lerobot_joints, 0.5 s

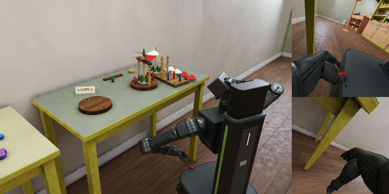R joints 163 75 -134 144 86 -81 71, 370 -252 680, 0 0 -100, 99 -10 0, 81, tips 13 -10 103, 18 89 104, 3 90 105, -11 90 102, -24 88 86. L joints 39 56 -90 104 125 -44 -31, 236 102 316, -77 -34 -54, -47 88 11, 13, tips 13 -21 105, 13 -57 105, 5 -36 62, -8 -34 56, -18 -33 50. Torso joints 274. Base. Camera -931 929 1521, 83 -35 -44, -39 -92 0
{"right_j1.pos": 162.8, "right_j2.pos": 75.1, "right_j3.pos": -134.2, "right_j4.pos": 144.0, "right_j5.pos": 86.3, "right_j6.pos": -80.8, "right_j7.pos": 70.7, "right_grip.pos": 100, "right_thumb_x.pos": 12.5, "right_thumb_y.pos": -10.4, "right_thumb_z.pos": 103.3, "right_index_x.pos": 17.7, "right_index_y.pos": 89.0, "right_index_z.pos": 104.3, "right_middle_x.pos": 3.3, "right_middle_y.pos": 89.6, "right_middle_z.pos": 105.3, "right_ring_x.pos": -10.5, "right_ring_y.pos": 89.9, "right_ring_z.pos": 102.2, "right_little_x.pos": -23.7, "right_little_y.pos": 87.8, "right_little_z.pos": 85.8, "left_j1.pos": 38.8, "left_j2.pos": 55.9, "left_j3.pos": -89.6, "left_j4.pos": 103.8, "left_j5.pos": 125.0, "left_j6.pos": -44.5, "left_j7.pos": -31.3, "left_grip.pos": 16, "left_thumb_x.pos": 12.7, "left_thumb_y.pos": -21.4, "left_thumb_z.pos": 104.9, "left_index_x.pos": 12.5, "left_index_y.pos": -57.1, "left_index_z.pos": 105.2, "left_middle_x.pos": 5.4, "left_middle_y.pos": -36.5, "left_middle_z.pos": 62.2, "left_ring_x.pos": -8.3, "left_ring_y.pos": -33.7, "left_ring_z.pos": 55.6, "left_little_x.pos": -18.0, "left_little_y.pos": -32.6, "left_little_z.pos": 50.2, "t1.pos": 273.5, "forward.pos": 0.0, "left.pos": 0.0, "turn_left.pos": 0.0}

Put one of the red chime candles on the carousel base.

{"right_j1.pos": 163.0, "right_j2.pos": 75.1, "right_j3.pos": -134.0, "right_j4.pos": 143.9, "right_j5.pos": 86.6, "right_j6.pos": -80.9, "right_j7.pos": 70.6, "right_grip.pos": 100, "right_thumb_x.pos": 12.5, "right_thumb_y.pos": -10.3, "right_thumb_z.pos": 103.3, "right_index_x.pos": 17.8, "right_index_y.pos": 89.0, "right_index_z.pos": 104.3, "right_middle_x.pos": 3.3, "right_middle_y.pos": 89.6, "right_middle_z.pos": 105.3, "right_ring_x.pos": -10.6, "right_ring_y.pos": 89.9, "right_ring_z.pos": 102.2, "right_little_x.pos": -23.7, "right_little_y.pos": 87.8, "right_little_z.pos": 85.8, "left_j1.pos": 35.4, "left_j2.pos": 36.6, "left_j3.pos": -84.2, "left_j4.pos": 63.8, "left_j5.pos": 144.5, "left_j6.pos": -73.5, "left_j7.pos": -50.4, "left_grip.pos": 16, "left_thumb_x.pos": 12.4, "left_thumb_y.pos": -21.3, "left_thumb_z.pos": 104.9, "left_index_x.pos": 12.3, "left_index_y.pos": -57.2, "left_index_z.pos": 105.3, "left_middle_x.pos": 4.6, "left_middle_y.pos": -36.6, "left_middle_z.pos": 62.1, "left_ring_x.pos": -8.3, "left_ring_y.pos": -33.7, "left_ring_z.pos": 55.7, "left_little_x.pos": -17.9, "left_little_y.pos": -32.6, "left_little_z.pos": 49.5, "t1.pos": 272.1, "forward.pos": 0.0, "left.pos": 0.0, "turn_left.pos": 0.0}
